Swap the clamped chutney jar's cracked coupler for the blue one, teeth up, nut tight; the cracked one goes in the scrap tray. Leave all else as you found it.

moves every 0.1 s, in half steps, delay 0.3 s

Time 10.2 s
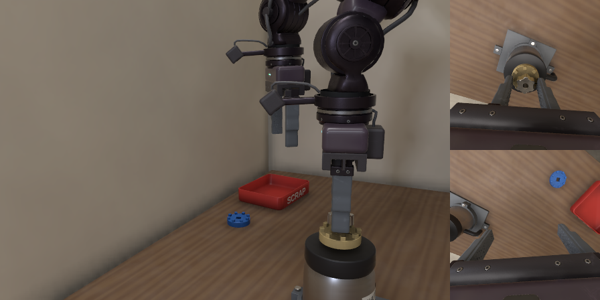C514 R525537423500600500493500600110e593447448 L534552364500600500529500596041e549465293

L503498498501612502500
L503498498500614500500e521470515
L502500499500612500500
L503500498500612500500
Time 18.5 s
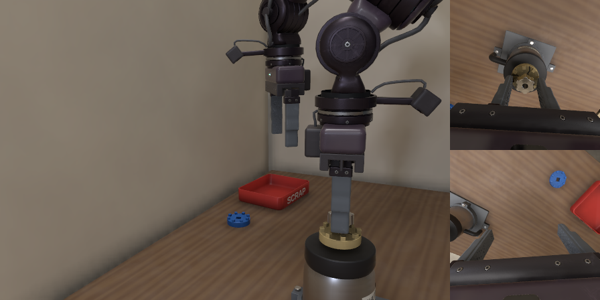C514 R525537423500600500493500600110e593447448 L534553364500600500448500414041e559449298

L503498498500612500500e500500504
L503498498501612502500e503500505
L503500498501612502500e499504503
L502498499500612500500e498506504
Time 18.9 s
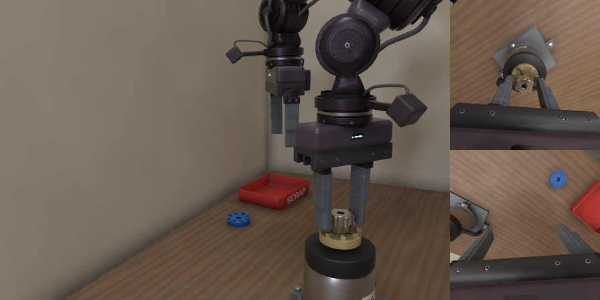C514 R525537423500600500493500600110e593447448 L534553364500600500401500485041e559449298

L502498499500588500460e498504504
L503500498500542500500
hold
hold
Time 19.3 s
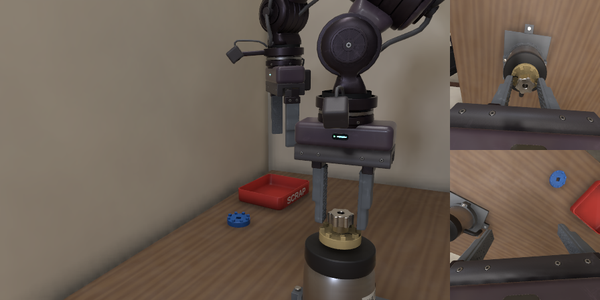C514 R525537423500600500493500600110e593447448 L534553364500600500423500563041e559449298

hold
hold
hold
hold
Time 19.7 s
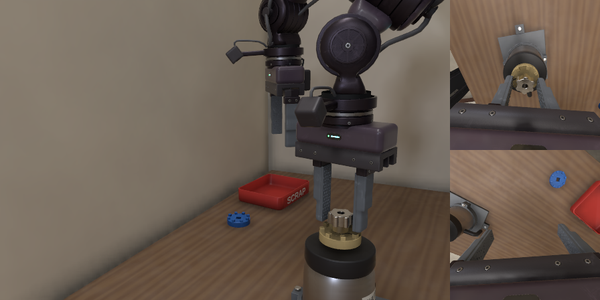C514 R525537423500600500493500600110e593447448 L534553364500600500430500571028e559449298

L502498496500474500500
L502496496500428500500
L502496496500396500500
L502494496500388500500
